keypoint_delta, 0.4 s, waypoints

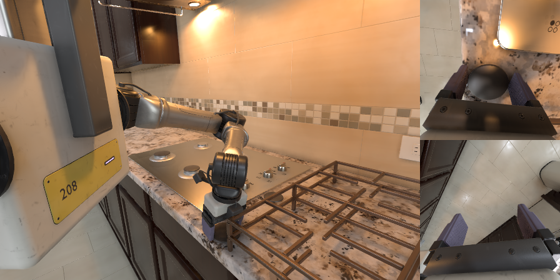R -10 110 -149, 0 100 0, -6 0 -100, 94. L 10 362 497, -13 97 21, 85 0 53, 76. Base. Camera 1289, -2 26 97, 100 6 0

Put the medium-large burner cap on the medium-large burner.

R500500500 L511443515492499495508499505 B500500500
